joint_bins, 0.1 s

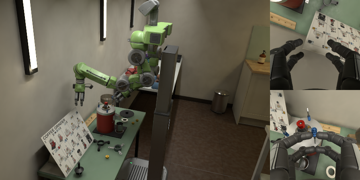R joints -80 -57 40 109 109 81 -42, 296 10 984, 75 24 -61, 30 -95 -1, 6, tips 19 -12 132, 18 10 131, -18 7 130, -18 -7 130. L joints 11 -28 87 53 125 140 45, 465 272 1053, 5 2 -100, -35 94 0, 57, tips 19 36 147, 18 -37 147, -18 -37 147, -18 37 147. Torso joints 842. Base. Camera -260 1602 1811, 21 -89 -40, -96 -26 7

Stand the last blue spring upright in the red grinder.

127 128 127 127 126 128 131 0 128 128 128 128 128 128 128 128 128 128 128 128 128 128 128 128 128 128 128 116 128 128 128 128 128 128 128 128 128 128 128 128 128 128 128 128
